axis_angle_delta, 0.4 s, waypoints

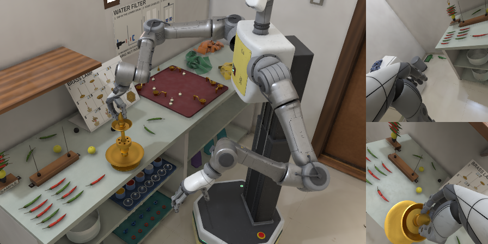R 661 17 275, -28 20 -94, 76 -56 -34, 21, tips 15 32 134, 28 69 135, 6 68 135, -11 47 60. L 420 500 224, 0 0 -100, -99 -17 0, 104, tips 9 10 133, 25 -112 135, 7 -113 135, -11 -113 131. Base. Camera 601 1301 1189, -14 -79 -60, -99 16 2

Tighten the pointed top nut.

right position: 0.4 0.2 0.0; rotation: 0.04 -0.02 -1.00 13.2; gripper: 0.6; thumb: 0.3 4.0 -1.9; index: -0.5 -2.0 -0.8; middle: 0.0 -1.8 -0.9; ring: 0.0 0.0 0.0
left position: 0.1 0.1 -0.1; rotation: -0.29 0.96 -0.02 0.1
base: 0.0 0.0 0.0
